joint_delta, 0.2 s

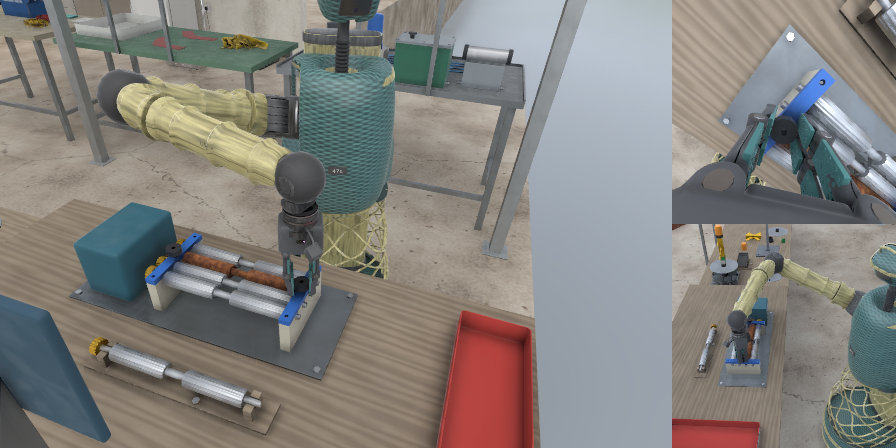R joints 117 31 72 95 -68 -85 -127, 764 -68 118, 0 0 -100, 10 -100 0, 29. Torso joints 454. Base. Camera 1387 -12 703, -81 1 -58, -1 100 4

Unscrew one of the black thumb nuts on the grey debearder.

R478507530500488481240471 T499 B500500500
